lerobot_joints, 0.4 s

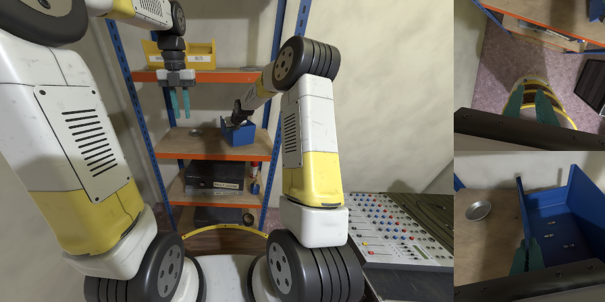R joints -7 33 3 94 -9 10 -6, 799 -27 105, 68 23 -70, 34 -94 2, 3. L joints -8 4 2 89 -9 89 10, 490 151 302, 0 0 -100, 0 -100 0, 24. Camera -45 -1 476, 85 -1 -52, -1 -100 0
{"right_j1.pos": -7.2, "right_j2.pos": 32.8, "right_j3.pos": 3.2, "right_j4.pos": 94.1, "right_j5.pos": -8.8, "right_j6.pos": 9.8, "right_j7.pos": -6.5, "right_grip.pos": 3, "left_j1.pos": -8.4, "left_j2.pos": 3.6, "left_j3.pos": 1.7, "left_j4.pos": 88.9, "left_j5.pos": -9.2, "left_j6.pos": 89.2, "left_j7.pos": 10.3, "left_grip.pos": 22}

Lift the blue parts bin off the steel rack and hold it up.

{"right_j1.pos": -8.3, "right_j2.pos": 30.9, "right_j3.pos": 2.4, "right_j4.pos": 93.3, "right_j5.pos": -9.1, "right_j6.pos": 11.6, "right_j7.pos": -6.2, "right_grip.pos": 0, "left_j1.pos": -8.4, "left_j2.pos": 3.6, "left_j3.pos": 1.7, "left_j4.pos": 88.9, "left_j5.pos": -9.2, "left_j6.pos": 89.2, "left_j7.pos": 10.3, "left_grip.pos": 22}
